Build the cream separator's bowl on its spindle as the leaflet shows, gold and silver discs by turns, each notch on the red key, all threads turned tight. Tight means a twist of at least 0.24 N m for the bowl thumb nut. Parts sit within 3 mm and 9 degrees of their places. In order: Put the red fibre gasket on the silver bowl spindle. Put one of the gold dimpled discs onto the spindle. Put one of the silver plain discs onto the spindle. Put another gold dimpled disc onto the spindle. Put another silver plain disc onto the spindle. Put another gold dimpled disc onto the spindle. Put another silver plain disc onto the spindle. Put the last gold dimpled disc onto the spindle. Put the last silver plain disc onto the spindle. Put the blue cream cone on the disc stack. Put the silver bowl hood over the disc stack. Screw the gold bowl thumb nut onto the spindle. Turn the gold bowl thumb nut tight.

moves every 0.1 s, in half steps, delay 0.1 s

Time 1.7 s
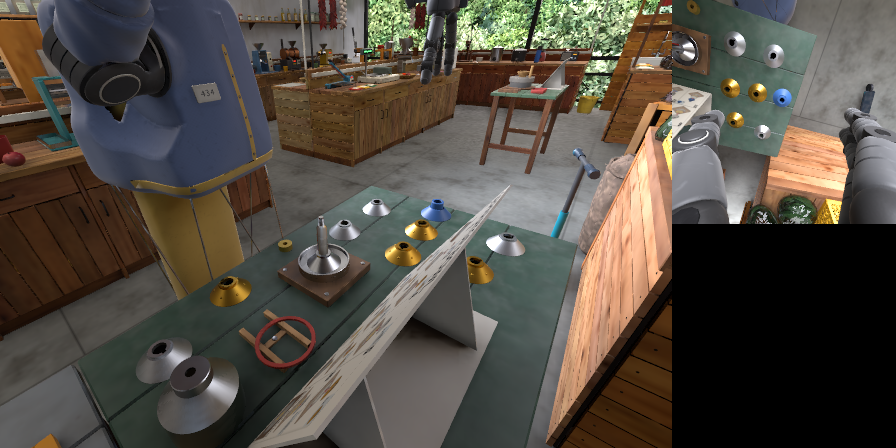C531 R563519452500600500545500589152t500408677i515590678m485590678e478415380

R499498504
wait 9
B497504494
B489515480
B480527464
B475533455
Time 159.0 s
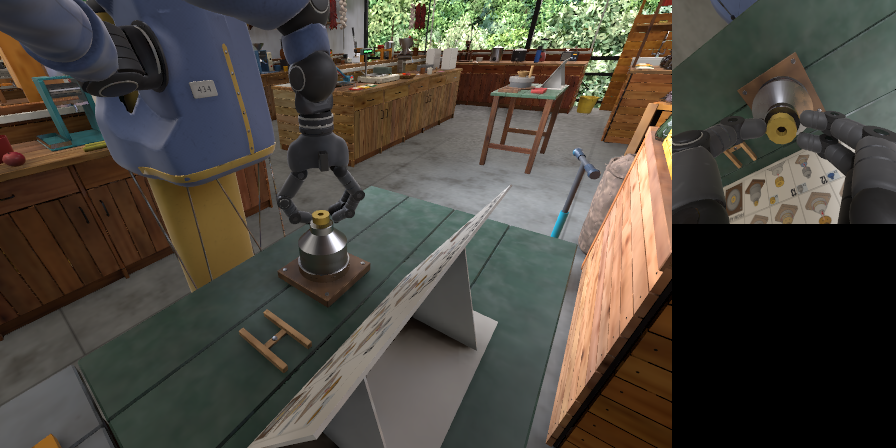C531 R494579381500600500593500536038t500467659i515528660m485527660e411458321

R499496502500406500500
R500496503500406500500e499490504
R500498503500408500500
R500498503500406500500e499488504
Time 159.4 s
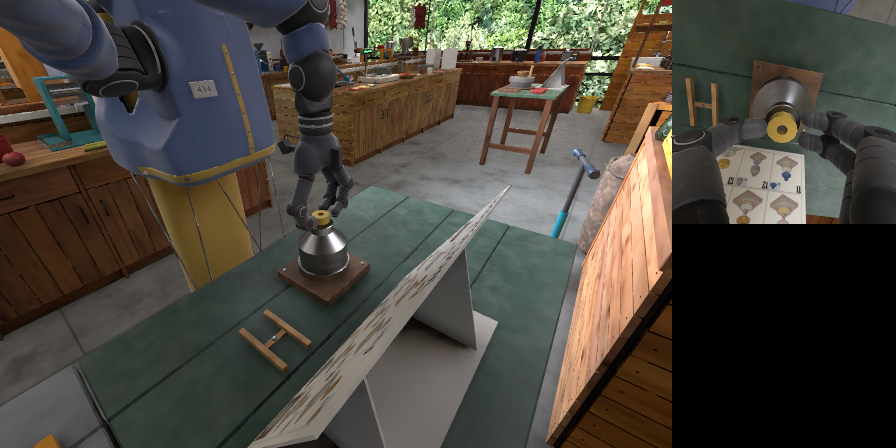C531 R494579381500600500546500589038t500469659i515529660m485529660e411455323

R499498502500406500500
R500496503500408500500
R499498504500410500500e496506495
R499498504500412500500
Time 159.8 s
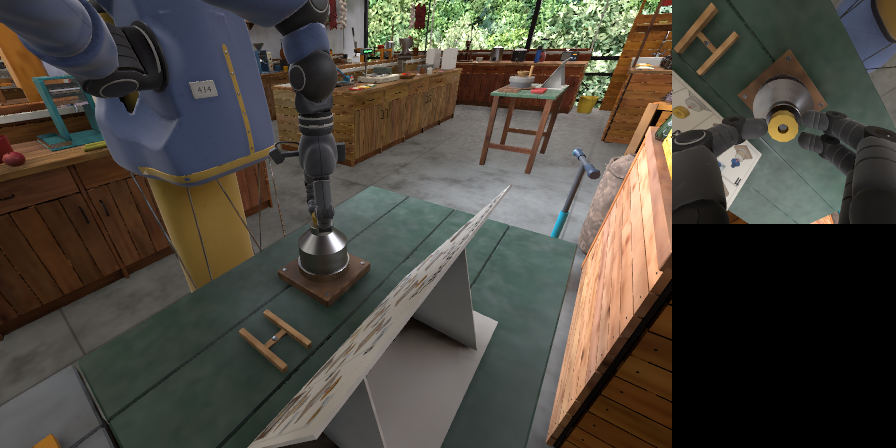C531 R494579381500600500476500597038t500469659i515529660m485529660e412453324

R499498502500410500500
R500496503500408500500e499494502
R500496503500406500500e499488504
R499498502500406500500
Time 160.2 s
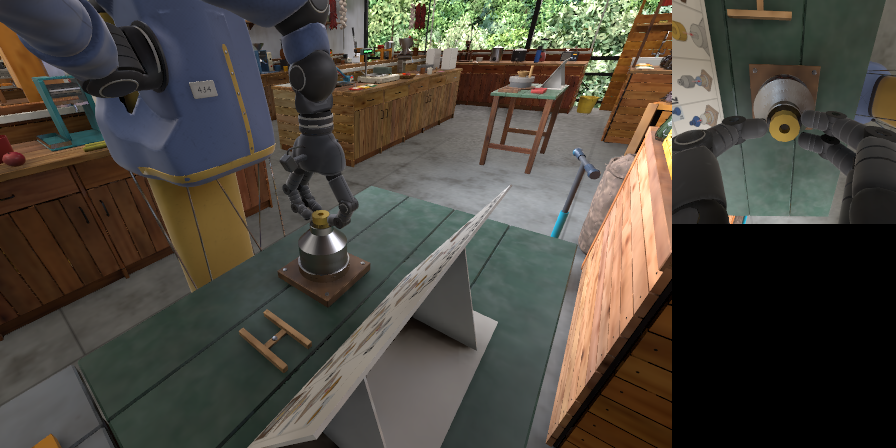C531 R494579381500600500419500559038t500469659i515529660m485529660e412452324

R500498503501406498500e496488505
R499496504501408498500
R498496503500408500500
R499498502500406500500e500486507
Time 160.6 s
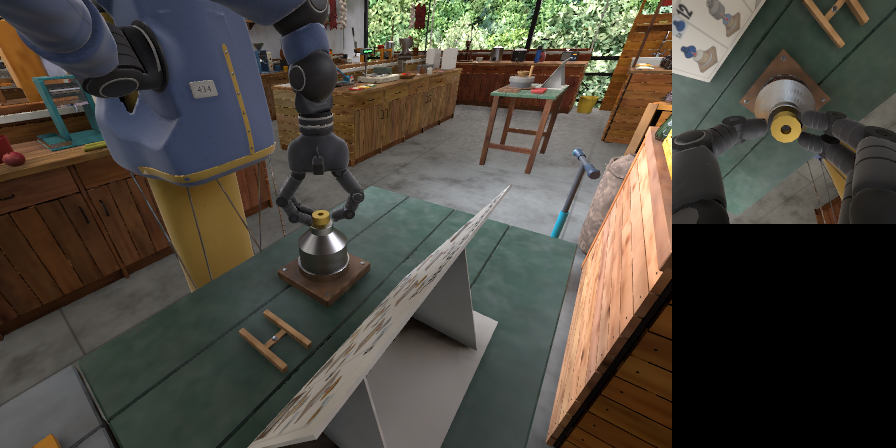C531 R494579381500600500400500491038t500469659i515529660m485529660e412448326

R500498503500406500500
R500496503500406500500
R499496504500408500500e499490504
R499498502500406500500
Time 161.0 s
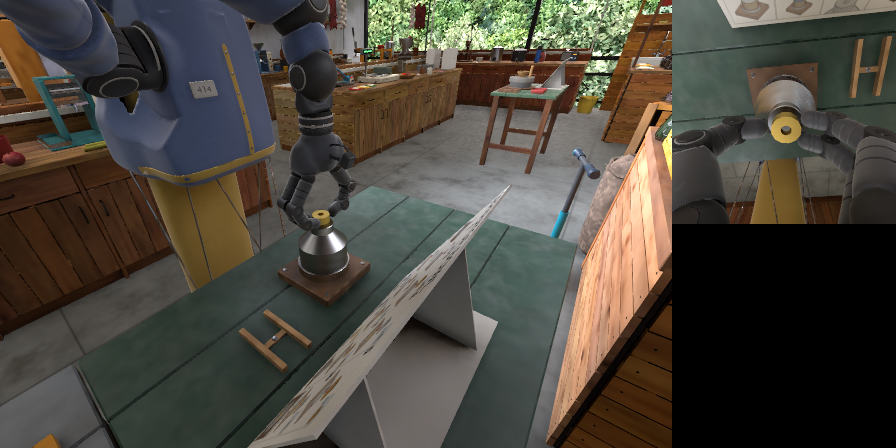C531 R494579381500600500432500427038t500469659i515529660m485529660e412445328

R499498502500406500500e500488507
R500496503500420500500t500507500i500494500m500494500
R500496503500456500500t500509500i500492500m500492500
Rt500502499i500499500m500498500
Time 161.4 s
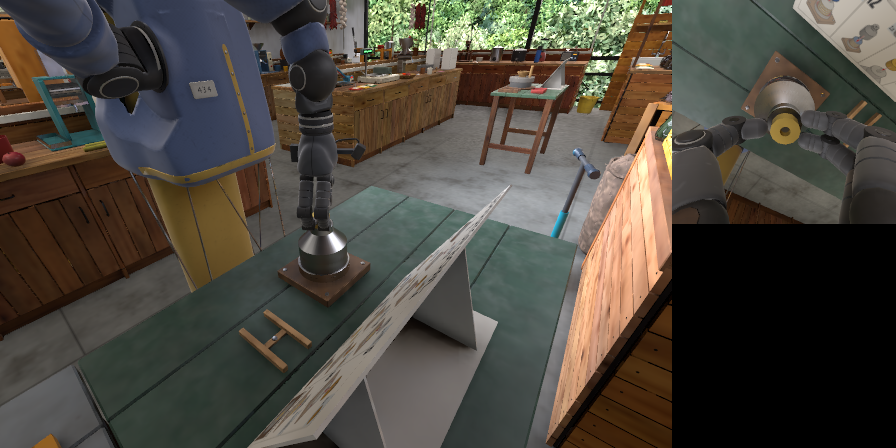C531 R494579381500600500494500400036t500470659i515528660m485528660e413442330

Rt500502498i500499499m500498499
Rt500504496i500499498m500497497
Rt500505497
R498498503500506500500t500506498i500496499m500495498
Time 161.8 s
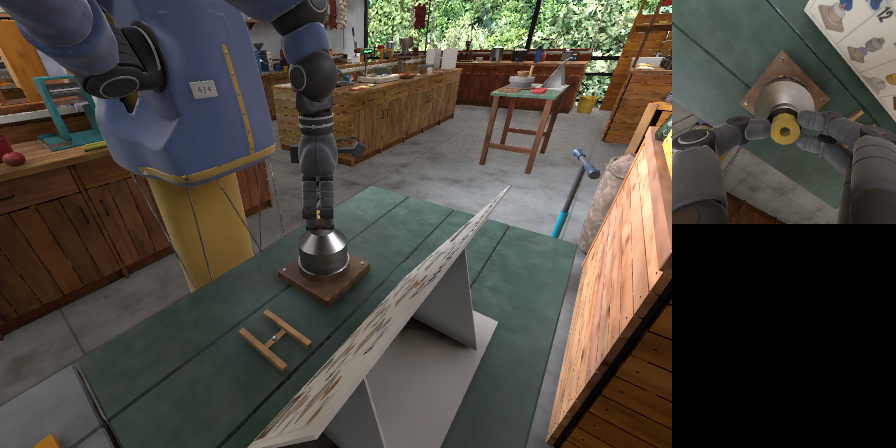C531 R494579381500600500499500400028t500474658i515524659m485525660e413442330

R499496502500520500500
R499496502500540500500e498508493
R499498502500566500500t500506498
R499498504500586500500i500497499e495518489
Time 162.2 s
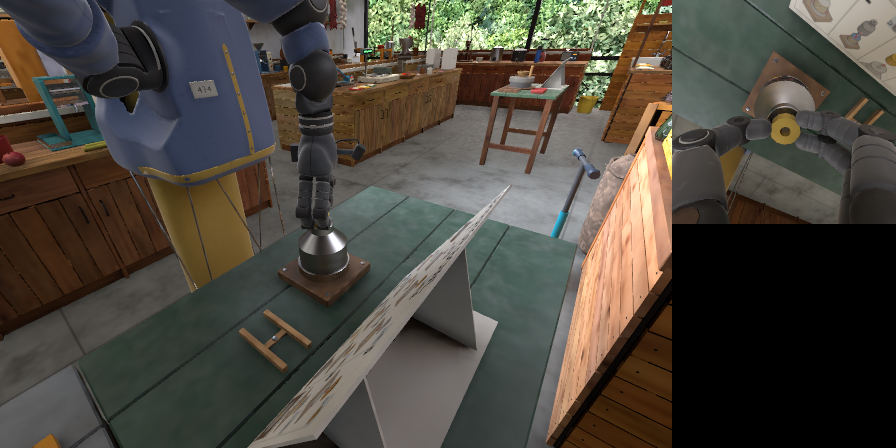C531 R494579380500600500477500403027t500474658i515523659m485525660e413442329

R499496504500594500500m500495499
R498496503500596500500e495520489
R498498503500594500500
R498498506497594500500
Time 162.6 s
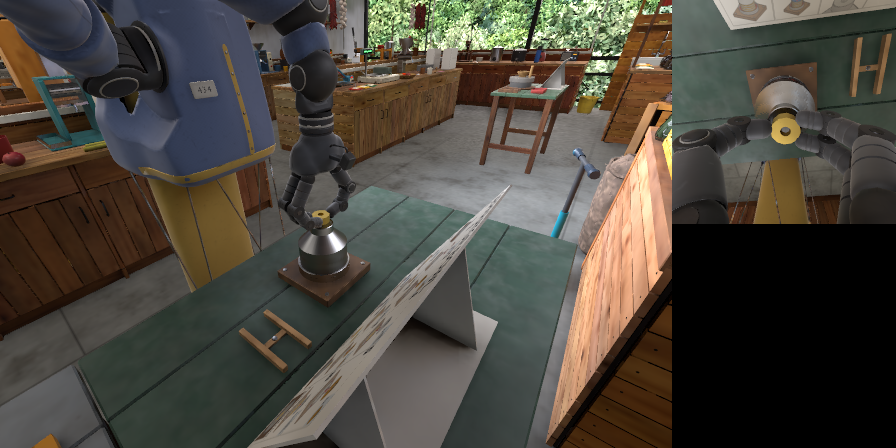C531 R494579380500600500419500442027t500475658i515523659m485525660e412446327

R498498506497596500500e502518491
R498498506500594500500
R498498509500594500500e495518489
R499498509500594500500e500516493
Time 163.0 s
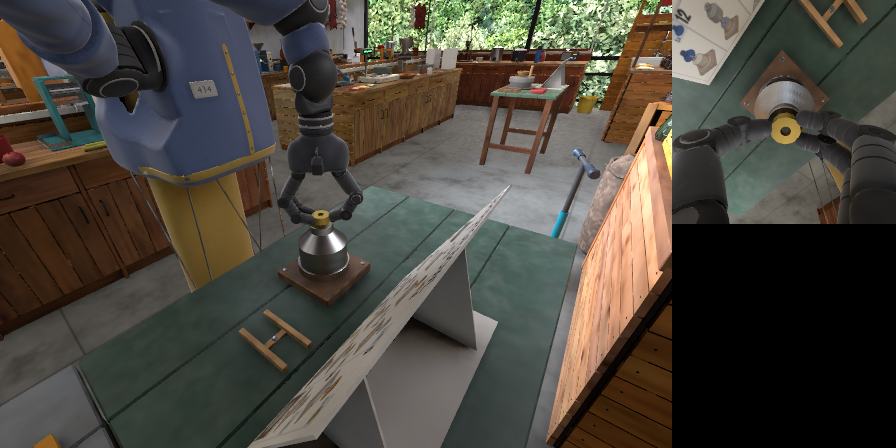C531 R494579380500600500401500510027t500475658i515523659m485525660e411450325

R498498509500596500500e499514494
R500498510497594500500
R501498508497594500500
R503498510500594500500
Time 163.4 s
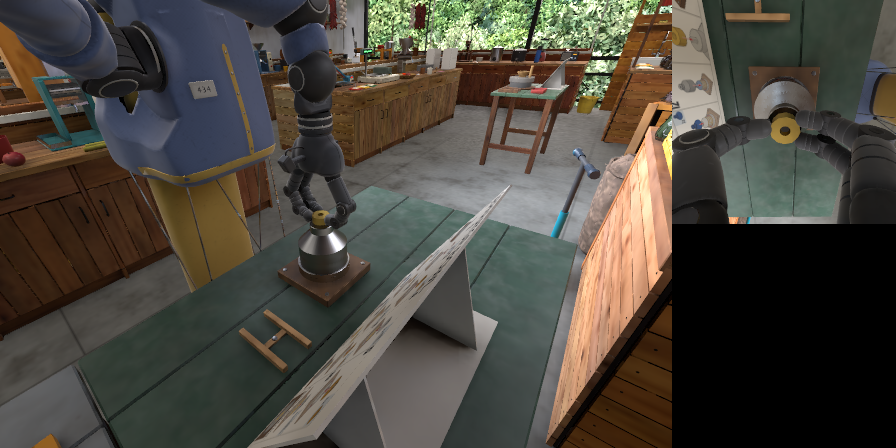C531 R494579380500600500433500574027t500474658i515523659m485524660e411452324

R503498510500594500500e499518492
R504498508498594499500e501512496
R504498508497594500500e502514494
R504498508499594502500e502514494
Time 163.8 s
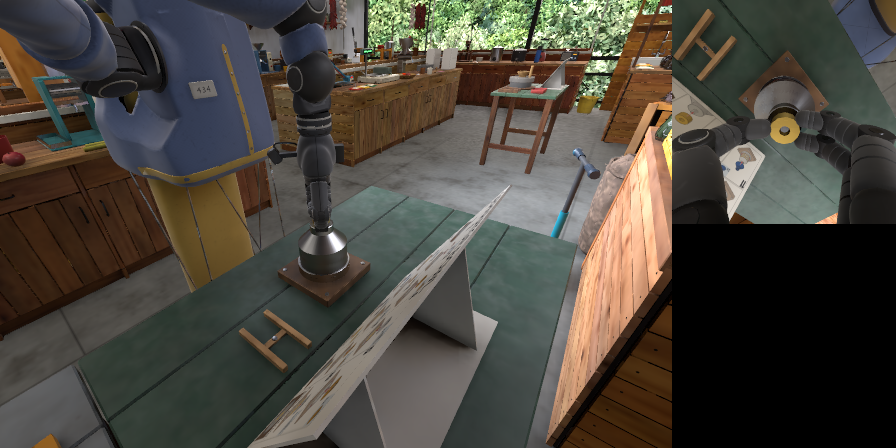C531 R493579380500600500499500600027t500474658i515522659m485524660e411455322

R504498508500596500500e500516493
R505498506500596500500e499518492
R505498506500594500500e500520493
R505498506497594500500e502518494
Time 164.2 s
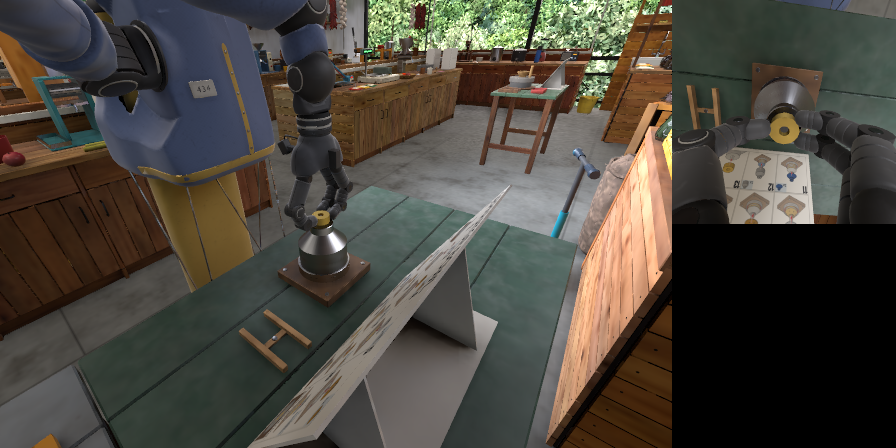C531 R493579380500600500566500576027t500473659i515522659m485523660e411458321

R505498506499594502500e502516494
R504498505500596500500e499516494
R505498504500594500500
R505498504499594502500e502518494
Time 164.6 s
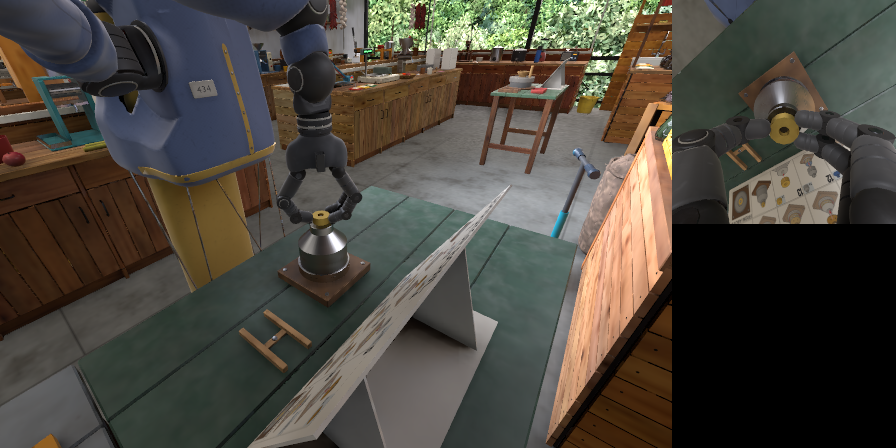C531 R493579380500600500599500513027t500473659i515522659m485523660e411461320

R503498502499594502500
R502498504500570500500e498512496
R502498504500532500500
hold
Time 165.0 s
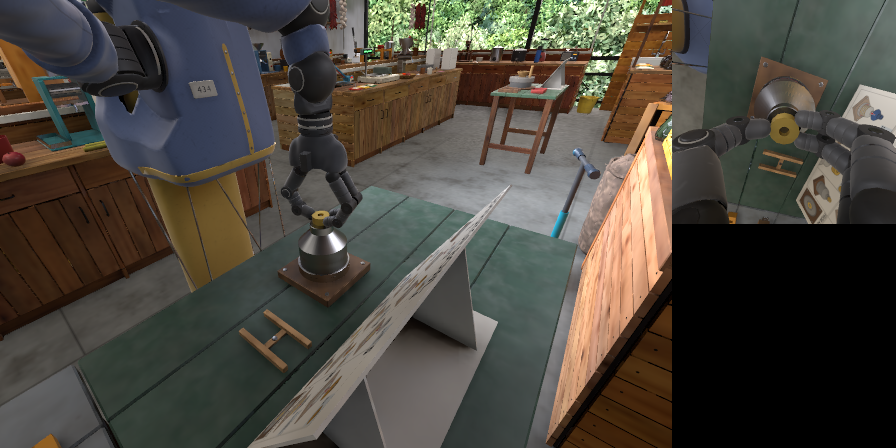C531 R494579381500600500590500456027t500473659i515522659m485524660e411464319

Ri500497498
Rt500506498
Rt500503499i500499499m500498499
Rt500499500i500500501m500501500e499486504
R503496502500488500500t500498500i500502500m500502500e501466513
R502496504500472500500t500497500i500503500m500503500
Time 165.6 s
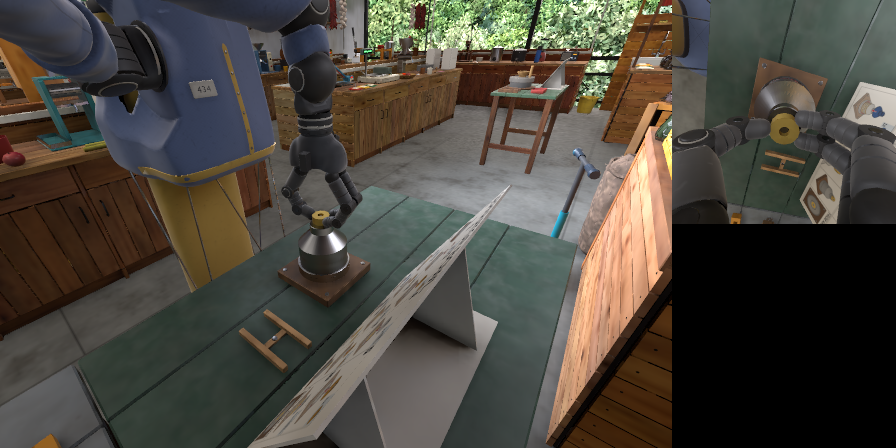C531 R494579381500600500590500455028t500473659i515522659m485524660e411462320

R500498503500450500500t500497500i500505500m500504500e498486506
R500498500500424500500
R500496503500410500500e499492502
R499496504501406498500i500502500e498488503
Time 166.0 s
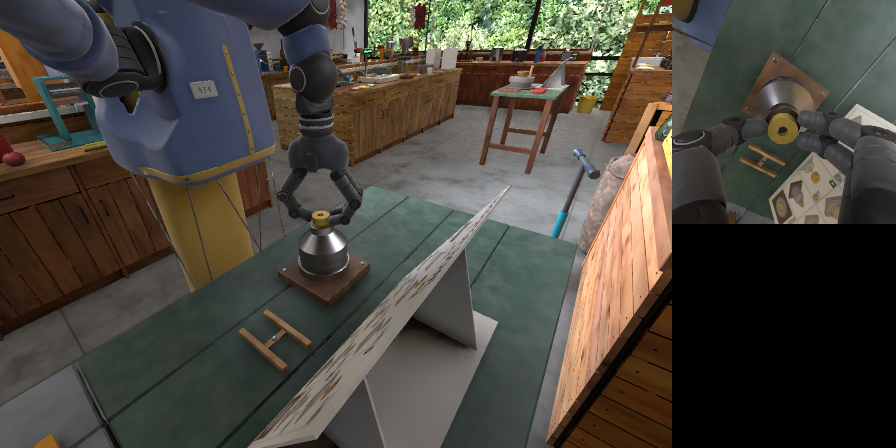C531 R494579380500600500600500492035t500469659i515526659m485527660e411457322

R500498503501406498500m500501500
R499498502500406500500t500501500e499490504
R500498503500406500500i500501501
R502496504500408500500
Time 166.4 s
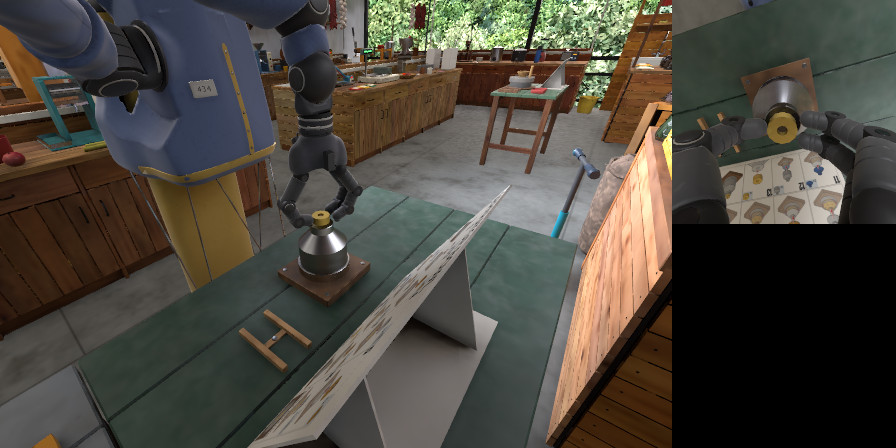C531 R494579380500600500580500560037t500469659i515528659m485529660e411454323

R499496502500414500500
R499498502500412500500
R499498504500408500500
R499498504500408500500
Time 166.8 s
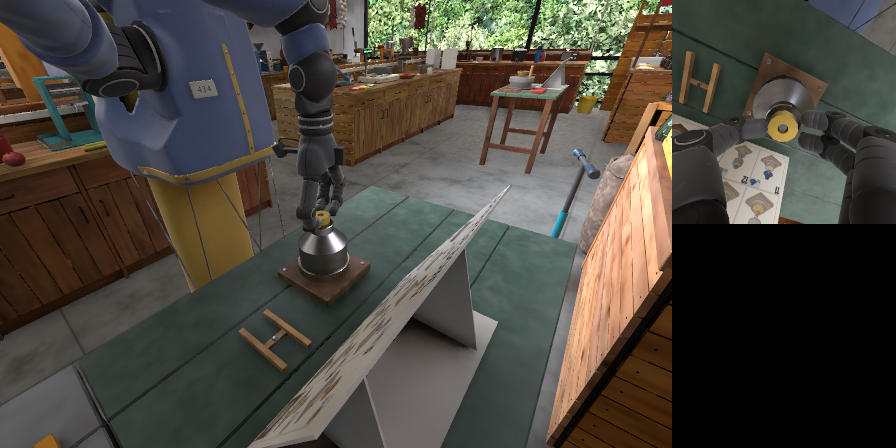C531 R494579380500600500522500598037t500469659i515528660m485529660e411453324

R500498503500408500500e498490503
R500496503500408500500
R499496504500406500500
R498498503500406500500e498490503
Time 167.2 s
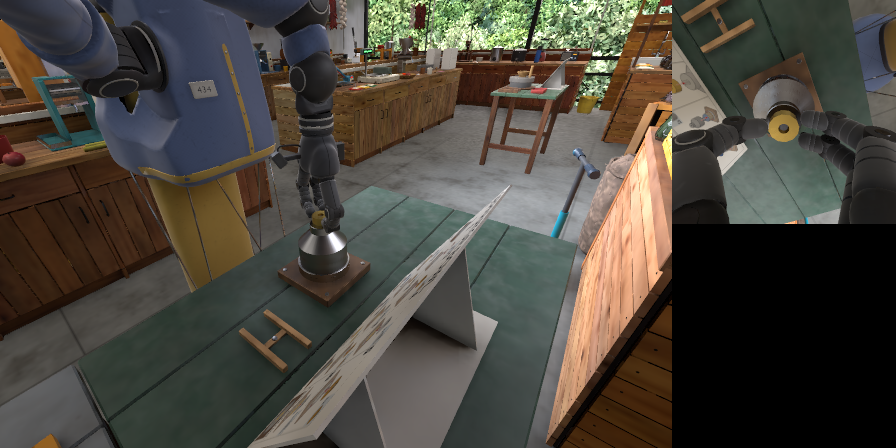C531 R494579381500600500453500588037t500469659i515528660m485529660e412451325

R499498502500406500500
R500496503500406500500e499488504
R500496503501404498500e498486506
R500496503501406498500
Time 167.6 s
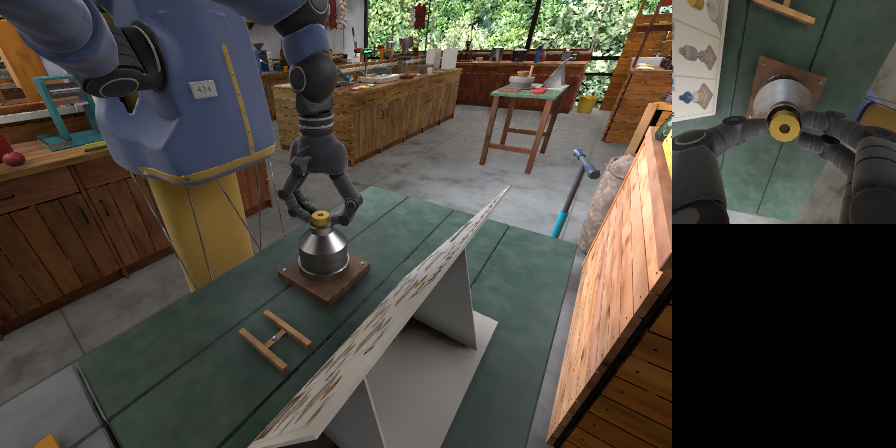C531 R494579381500600500406500534037t500469659i515528660m485529660e412447327

R499498504500406500500e501490506
R498498503500408500500
R499498502500408500500e500488507
R499496502500406500500
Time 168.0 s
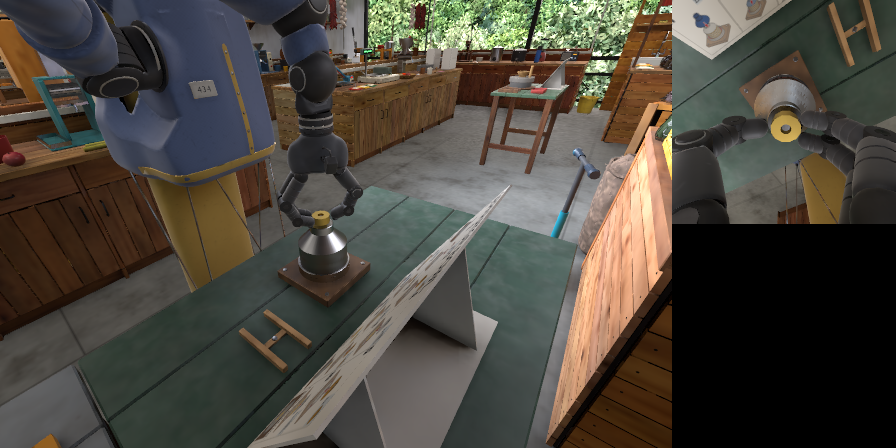C531 R494579381500600500407500463037t500469659i515528660m485529660e413444328

R500496503500406500500e501486508
R500498503500406500500
R500498503500406500500e501488506
R500498503500410500500t500503500i500498500m500498500
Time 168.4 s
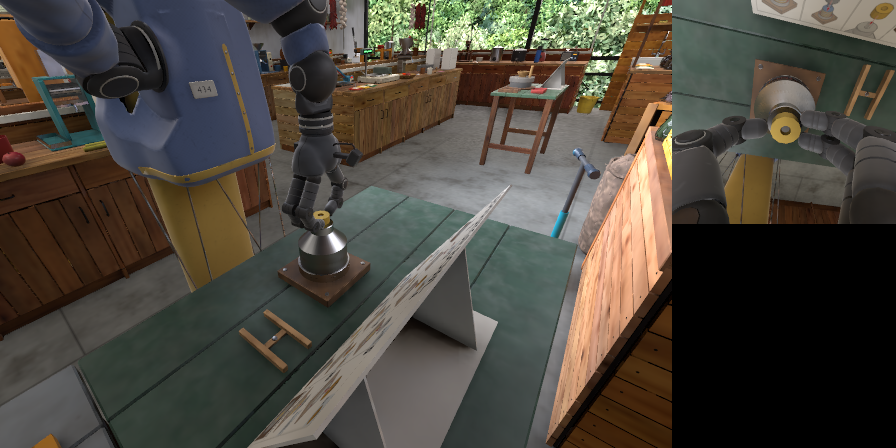C531 R494579381500600500455500411037t500469659i515528660m485529660e413440331

R499496502500440500500t500511500i500489500m500489500
R498496503500476500500t500502499i500499500m500499500e494518488
Rt500502498i500498499m500498499
R499500502500502500500t500503497i500499498m500498498e495526484
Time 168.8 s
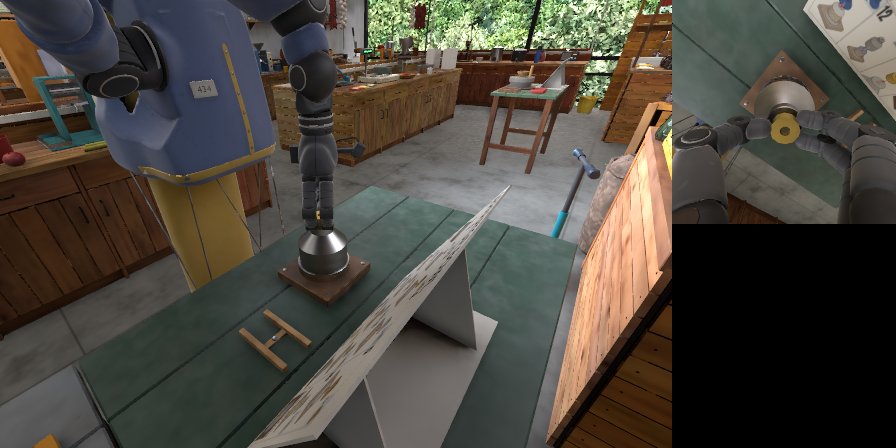C531 R494579381500600499499499400027t500474660i515523660m485525661e413440331

R500498503t500505497e495524484
R500496503500504500500t500506498i500496499m500496499e497512490
R500496503500514500500m500495499e496506495
R500498503500530500500
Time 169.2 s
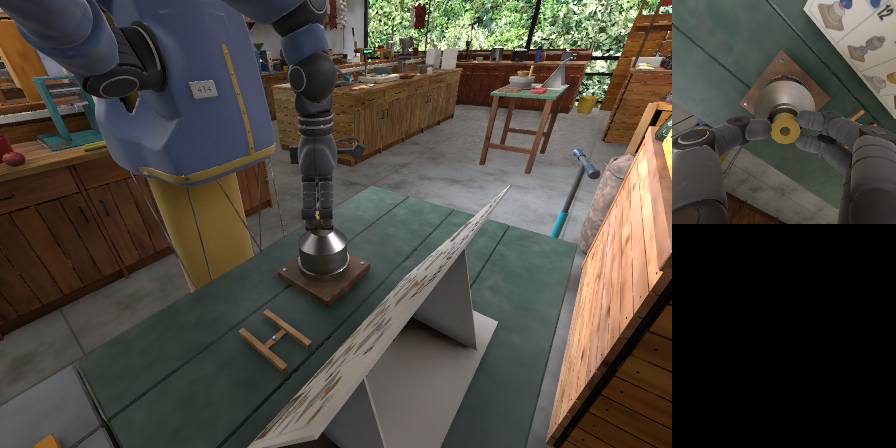C531 R494579381500600500498500400027t500474658i515523659m485525659e413443329

R500498503500556500500t500506498i500496499
R500498503500580500500m500495498e495516489
R500498503500590500500
R499498504500594500500
